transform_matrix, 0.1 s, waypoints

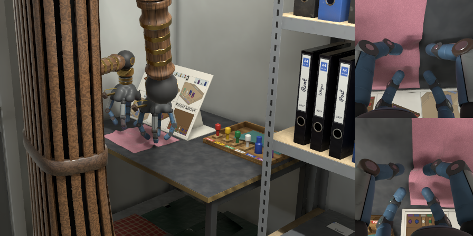R 342 226 46, 1 -3 -100, 55 83 -2, 56, tips 0 -38 179, 37 0 179, 0 37 179, -37 0 179. L 297 439 46, -1 2 -100, -83 55 2, 67, tips 0 44 179, 43 0 179, 1 -42 179, -43 1 179. Base. Camera -583 -1586 841, 46 82 -33, 87 -49 1
right matrix: -0.833 0.553 0.007 0.342 0.552 0.833 -0.026 0.226 -0.020 -0.018 -1.000 0.046; gripper: 0.056; thumb: 0.000 -0.038 0.179; index: 0.037 0.000 0.179; middle: 0.000 0.037 0.179; ring: -0.037 0.000 0.179
left matrix: -0.555 -0.832 -0.005 0.297 -0.832 0.555 0.020 0.439 -0.014 0.016 -1.000 0.046; gripper: 0.067; thumb: 0.000 0.044 0.179; index: 0.043 0.000 0.179; middle: 0.001 -0.042 0.179; ring: -0.043 0.001 0.179
base: 0.000 0.000 0.000

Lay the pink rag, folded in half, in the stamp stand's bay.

right matrix: -0.834 0.552 0.008 0.342 0.552 0.833 -0.030 0.224 -0.024 -0.021 -1.000 0.045; gripper: 0.068; thumb: 0.000 -0.044 0.179; index: 0.044 0.000 0.179; middle: 0.000 0.044 0.179; ring: -0.044 0.000 0.179
left matrix: -0.555 -0.832 -0.005 0.298 -0.832 0.555 0.020 0.441 -0.014 0.016 -1.000 0.045; gripper: 0.069; thumb: 0.000 0.045 0.179; index: 0.045 0.001 0.178; middle: 0.001 -0.044 0.179; ring: -0.045 0.001 0.179
